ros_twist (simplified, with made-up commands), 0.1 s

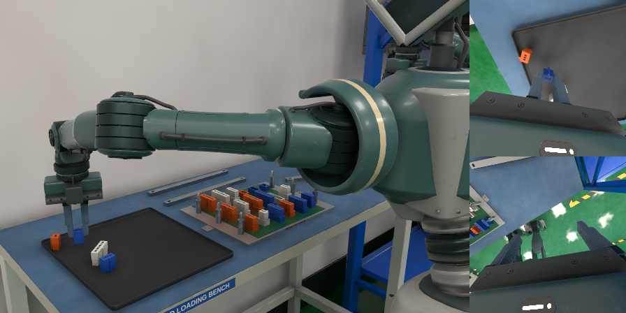R 363 -357 272, -1 0 -100, -12 -99 0, 110. L 477 529 53, 1 0 -100, -23 -97 0, 19. Base. Camera -439 720 483, 81 -52 -29, -54 -84 1

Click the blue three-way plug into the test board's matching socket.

right_twist: {linear: {x: 0.000, y: 0.000, z: 0.000}, angular: {x: 0.00, y: 0.00, z: 0.00}}
right_gripper: {position: 0.110}
left_twist: {linear: {x: 0.012, y: -0.071, z: 0.160}, angular: {x: 0.00, y: -0.02, z: -0.15}}
left_gripper: {position: 0.000}
cmd_vel: {linear: {x: 0.000, y: 0.000}, angular: {z: 0.00}}
